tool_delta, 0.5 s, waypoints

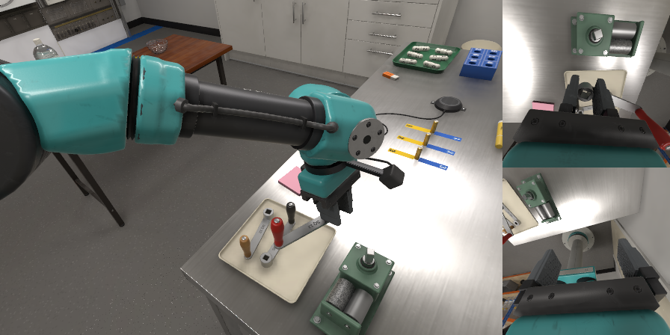R 227 238 83, 0 100 0, 71 0 -70, 94. L 101 429 333, 18 97 -19, -73 0 -69, 25. Camera 584, -8 67 73, 99 12 0

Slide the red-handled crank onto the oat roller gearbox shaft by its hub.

R500500500 L562512517482501565476
